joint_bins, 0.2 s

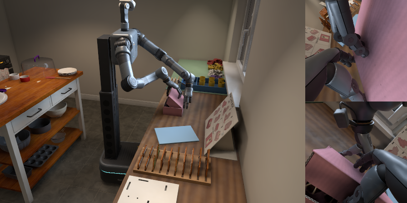R joints 14 46 -57 122 0 -79 77, 465 -129 125, 0 -2 -100, 99 -13 0, 77, tips 17 -3 123, 28 91 125, 6 91 125, -17 91 121. L joints 58 4 -65 47 86 -51 -54, 567 -133 57, 0 0 -100, 3 100 0, 96, tips 16 13 121, 29 -106 123, 6 -107 125, -13 -40 67. Torso joints 841. Base. Camera 449 -1839 891, -8 90 -44, 99 10 2

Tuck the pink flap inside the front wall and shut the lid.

131 127 130 124 136 129 125 189 128 130 128 128 128 128 128 128 128 128 128 128 128 129 128 130 127 128 129 254 128 130 127 128 128 128 128 128 128 128 128 128 128 128 128 128
